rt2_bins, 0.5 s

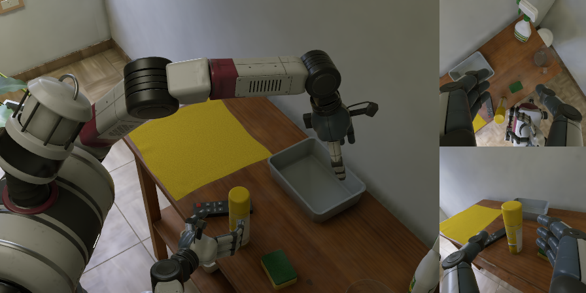R 407 220 204, 31 92 -26, 95 -32 0, 86, tips 0 -53 145, 23 50 147, 0 50 147, -23 50 147. L 669 282 439, 30 3 -95, 8 -100 0, 81, tips 0 50 145, 23 -48 147, 0 -48 147, -23 -48 147. Camera 614 -594 1369, -16 67 -73, 98 21 -3

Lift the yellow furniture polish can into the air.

0 128 128 85 128 130 128 81 128 128 128 128 128 128 128 128 128 128 128 128 129 128 84 128 131 128 90 128 128 128 128 128 128 128 128 128 128 128 128
